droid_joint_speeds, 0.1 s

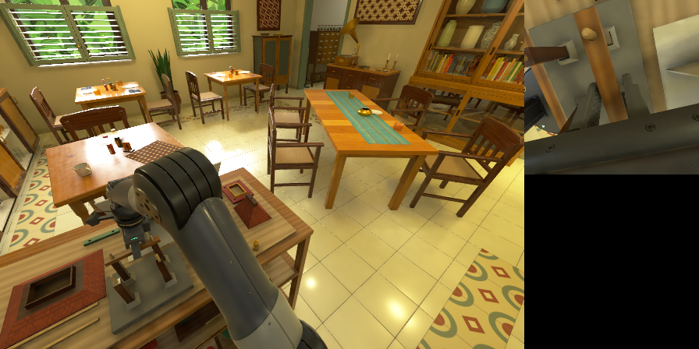R joints -16 41 73 13 64 -77, 550 192 148, 0 21 -98, 100 -3 -1, 28. Torso joints 497. Base. Camera 12 102 718, 65 -48 -59, -59 -80 0

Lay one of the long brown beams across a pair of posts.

[0.00, 0.00, -0.01, 0.00, 0.01, 0.00, 0.70, 0.002, 0.000, 0.000, 0.00]
